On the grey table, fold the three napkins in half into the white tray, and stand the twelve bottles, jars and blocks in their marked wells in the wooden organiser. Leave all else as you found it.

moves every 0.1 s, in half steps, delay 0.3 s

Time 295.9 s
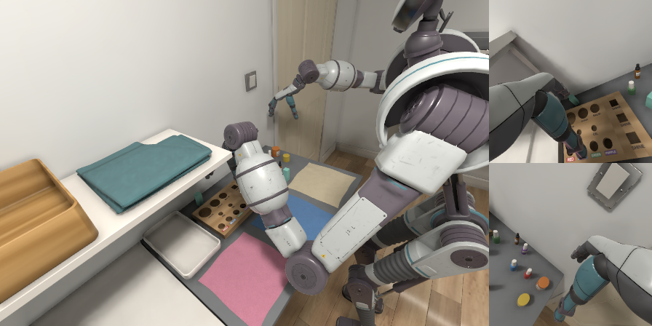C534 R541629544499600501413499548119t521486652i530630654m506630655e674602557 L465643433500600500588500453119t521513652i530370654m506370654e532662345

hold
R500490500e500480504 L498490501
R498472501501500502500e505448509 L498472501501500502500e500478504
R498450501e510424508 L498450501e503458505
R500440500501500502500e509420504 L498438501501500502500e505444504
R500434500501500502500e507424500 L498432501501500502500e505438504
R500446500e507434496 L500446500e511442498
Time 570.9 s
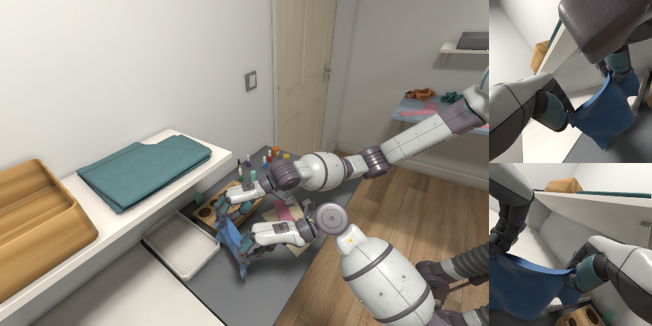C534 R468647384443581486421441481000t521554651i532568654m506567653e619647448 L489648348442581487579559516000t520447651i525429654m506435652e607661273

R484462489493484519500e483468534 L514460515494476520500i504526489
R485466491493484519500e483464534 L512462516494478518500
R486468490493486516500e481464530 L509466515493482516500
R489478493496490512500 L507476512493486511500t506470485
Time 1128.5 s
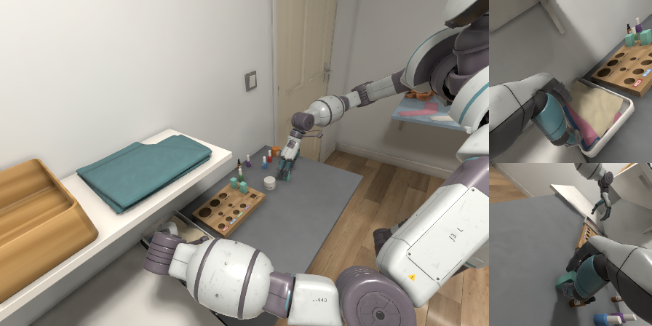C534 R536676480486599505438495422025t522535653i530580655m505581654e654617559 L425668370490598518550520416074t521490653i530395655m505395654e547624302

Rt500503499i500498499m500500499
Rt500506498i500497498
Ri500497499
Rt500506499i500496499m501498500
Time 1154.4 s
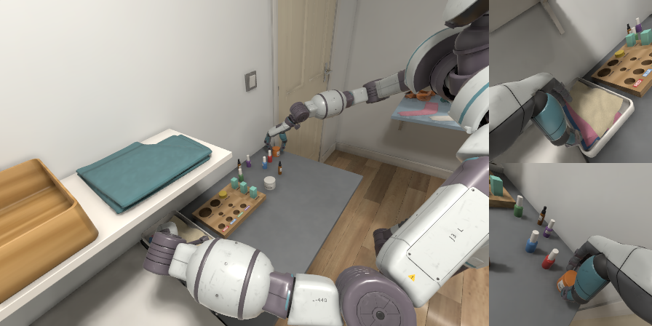C534 R529678540495600501403495525040t521525653i530584655m506586655e669615561 L425668370490598518550520416074t521490653i530395655m505395654e547624302

Rt501511498m500495498
hold
Rt501512498
hold
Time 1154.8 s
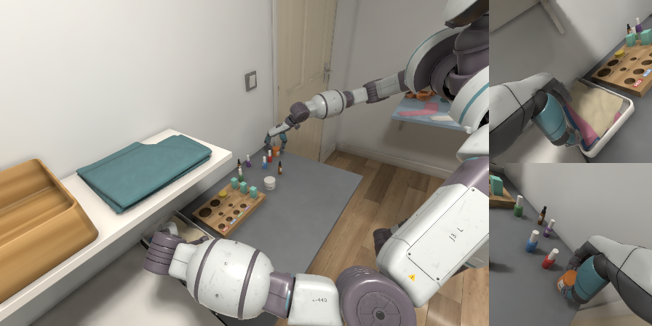C534 R529678540495600501403495525037t522527653i530583654m505586655e669615561 L425668370490598518550520416074t521490653i530395655m505395654e547624302

R500490500
R500472500
R500450500
R500434500e498468515
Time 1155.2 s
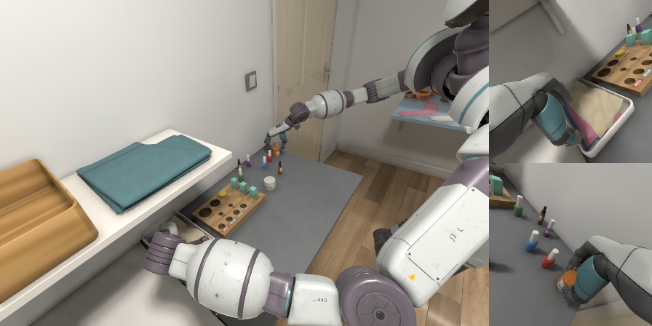C534 R529678540495600501403495525037t522527653i530583654m505586654e669614561 L425668370490598518550520416074t521490653i530395655m505395654e547624302

R493428493t500513498m501495499e488472515
R480424479500498500500t501515497i499492498e474486507
R465436463502496499500t501516497m501494498e456508497
R455454450
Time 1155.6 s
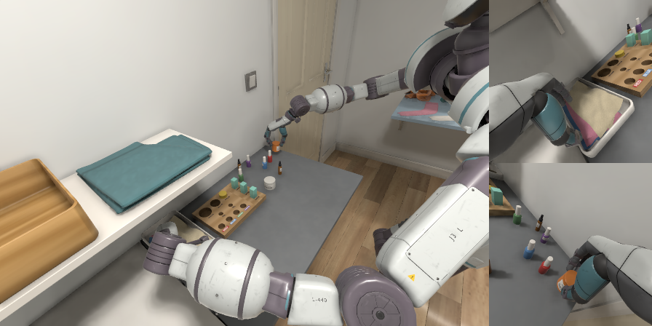C534 R529665539495600501403495525037t522527653i530583654m505586655e668609564 L425667370490598518550520416074t521490653i530395655m505395654e547624302

R451478443500496500500
R449486440
R447488437500496500500
R445490430
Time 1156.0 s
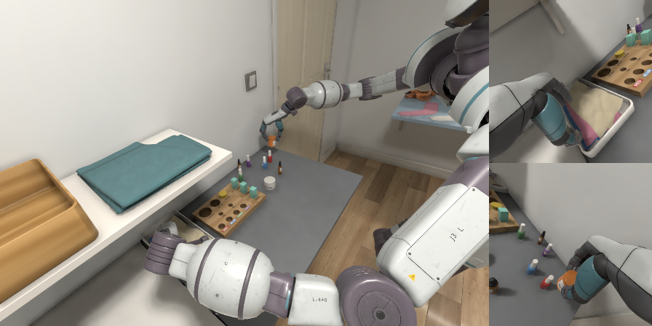C534 R520655530495600501403495523037t522527653i530583654m506586655e658613561 L425668370490598518550520416074t521490653i530395655m505395654e547624302

R441490428500496500500
R440494426
R441494428501498502500
R443496427501496502500e424522460
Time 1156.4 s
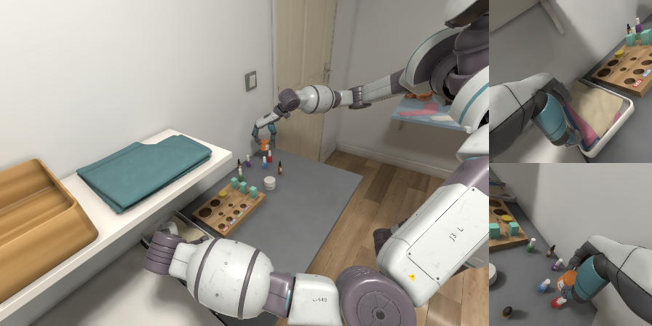C534 R509653516495600501402495520037t522527653i530583654m506586655e642622554 L425668370490598518550520416074t521490653i530395655m505395654e547624302

R443496427e425516459
R443498427500496500500
R444498429
R445502430500496500500
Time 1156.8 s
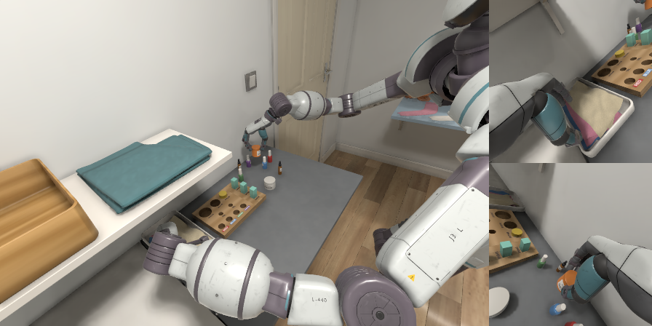C534 R497652500495600501402495518037t522527653i530583654m506586655e625627545 L425668370490598518550520416074t521490653i530395655m505395654e547624302

R445500430
R445500430501496502500
R445502430e437504452
R445504430e439500451
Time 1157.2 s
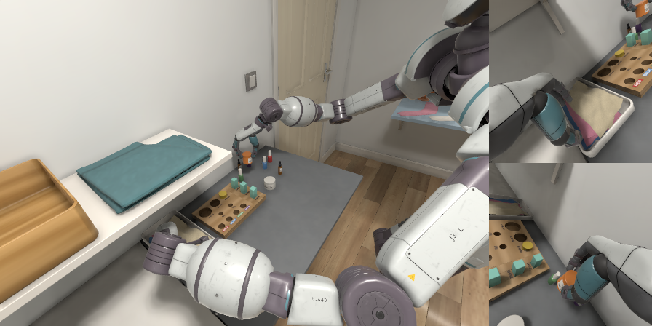C534 R485652485496600501401496516037t522527653i530583654m506586655e611630535 L425668370490598518550520416074t521490653i530395655m505395654e547624303

R445502430498498501500
R445502430499496503500
R446506432501496502500
R446506432501496502500
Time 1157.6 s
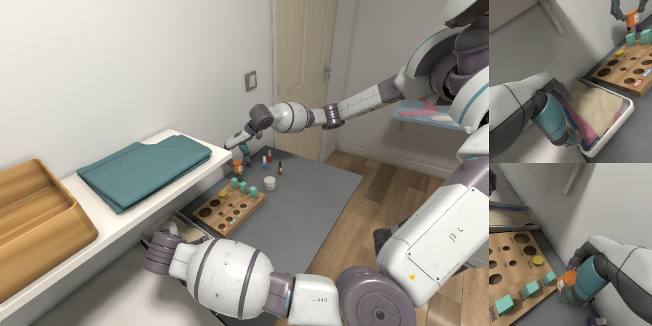C534 R473653470495600501401495514037t522527653i530583654m506586655e597631524 L425668370490598518550520416074t521490653i530395655m505395654e547623302

R446508432
R445514430500498500500e450492442
R446522432e453492442
R448532436499498503500e460496440
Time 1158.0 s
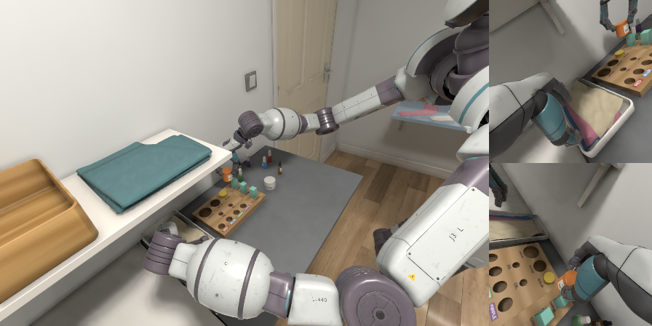C534 R462654456495600501401495511037t522527653i530583654m506586655e586631511 L425668370490598518550520416074t521490653i530395655m505395654e547623303

R456544445499498503500
R466552460
R482554478
R493546493
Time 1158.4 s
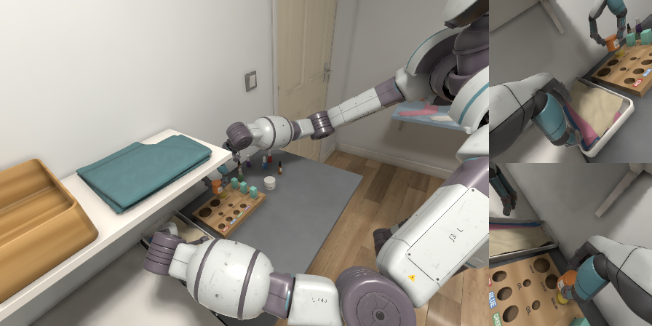C534 R451661442495600501401495510037t522527653i530583654m506586655e577629498 L425667370490598518550520416074t521490653i530395655m505395654e547623302

R500530500
hold
hold
hold
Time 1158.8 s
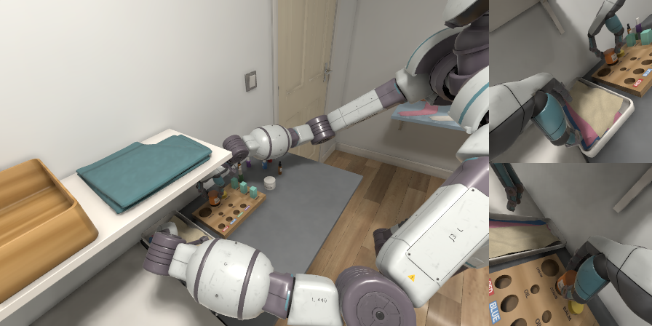C534 R448670439495600501401495510037t522527653i530583654m506586655e577632493 L425668370490598518550520416074t521490653i530395655m505395654e547624302

hold
R501502502
R501504502
hold
hold
